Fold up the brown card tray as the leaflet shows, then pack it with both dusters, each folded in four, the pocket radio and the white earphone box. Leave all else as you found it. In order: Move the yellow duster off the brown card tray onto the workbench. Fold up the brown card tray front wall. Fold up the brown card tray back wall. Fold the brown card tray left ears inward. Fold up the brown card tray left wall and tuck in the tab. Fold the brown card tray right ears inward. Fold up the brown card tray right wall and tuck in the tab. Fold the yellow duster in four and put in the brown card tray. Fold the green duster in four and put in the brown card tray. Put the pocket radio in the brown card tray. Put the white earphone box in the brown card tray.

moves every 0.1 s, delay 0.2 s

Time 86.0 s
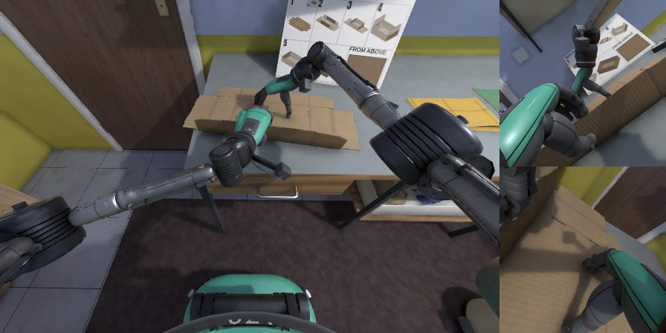C555 R523607380499600500407499536096t515490622i521604625m504607625r487607621l472604602e563553293 L511593343522579558472561426035t515479624i521429625m504429626r487428622l473426610e413579270 E500544

Rm499498501
hold
hold
hold
Rm499498501
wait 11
R502508500 L500501500
R502506500 L499498499t500501500i500499500m500499500r500499500l500498500
R502504500 L496493497
R502500500 L494488496i500498500m500498500r500498500l500498500
R501497500 L491484494499500500500t500501500
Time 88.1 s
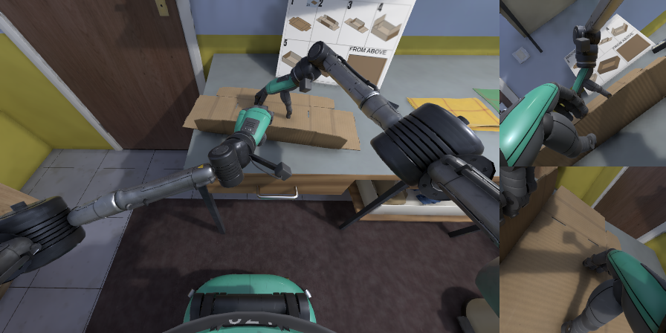C555 R523607379499600500407499536096t515491622i521604625m504607625r487607621l472604602e564553293 L511591342522579557472561426036t515479624i521428625m504428626r487427622l473425610e412579269 E500544

R501493499t500499501 L488482493498500501500t500502500i500498500m500498500r500498500l500498500
R500492497t502496501m500501500 L482482495496499502500
R500495494500499500500m501501499 L477481499493497502500t500502500i500498500m500498499r500498500l500498500e484481505
R500498493t502497500 L472483501491497503500t500502500i500498500
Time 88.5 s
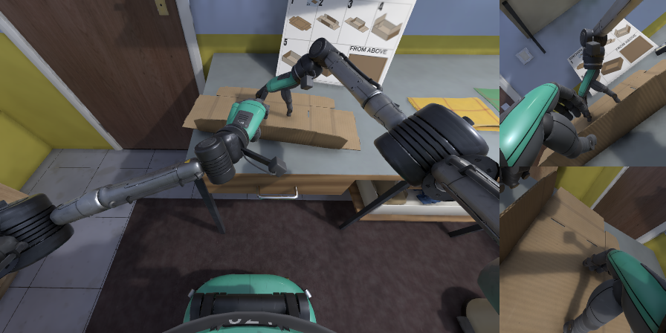C555 R524604379499600500407499536096t513490623i521604625m503605626r487607621l472604602e566553292 L505584339520581555472559424040t515481624i521426625m504426626r487425622l473423610e407575269 E500544

R500498493500499501500 L468483503490497503500t500502500i500498500m500498500r500498500l500498500
R500499492501499501500m500501500 L467483503489496504500t500502500i500498500m500498500r500498500
R500499491 L467483503489496504500t500503500i500498500m500497500r500497500l500497500
R499500489500498500500 L468486504489496504500t500502500i500498500
